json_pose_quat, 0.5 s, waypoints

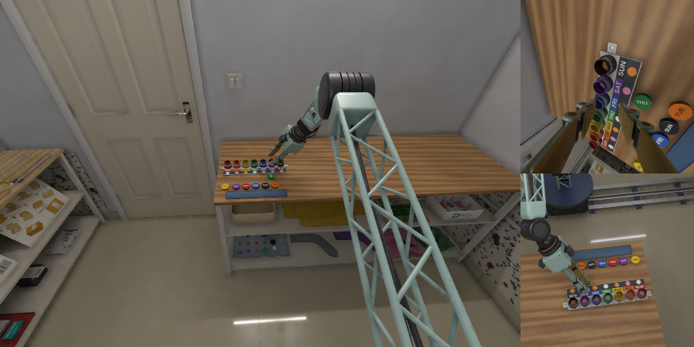R 1164 64 102, 38 44 -81, -90 -1 -43, 50. Camera 66 205 870, 78 -5 -62, -6 -100 0
{"arm": {"position": [1.164, 0.064, 0.102], "rotation": [0.304, -0.709, 0.636, 0.003], "gripper": 0.050}}

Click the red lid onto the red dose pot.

{"arm": {"position": [1.128, 0.107, 0.090], "rotation": [0.282, -0.882, 0.363, -0.099]}}
